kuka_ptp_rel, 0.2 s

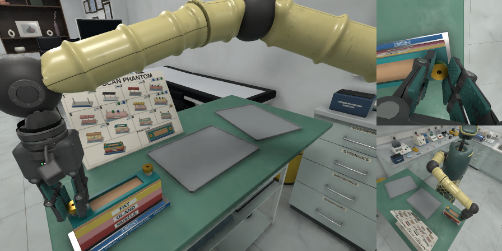R joints 110 -3 70 74 -64 -76 -68, 748 276 130, 0 0 -100, 66 75 0, 22. Torso joints 625. Camera 404 385 431, 48 -75 -44, -85 -53 -2

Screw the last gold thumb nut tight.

PTP_REL {A1 1.87, A2 -0.67, A3 -2.49, A4 0.22, A5 2.44, A6 1.92, A7 22.02}
GRIP(12.2)
SET_torso({t1 -1.0})
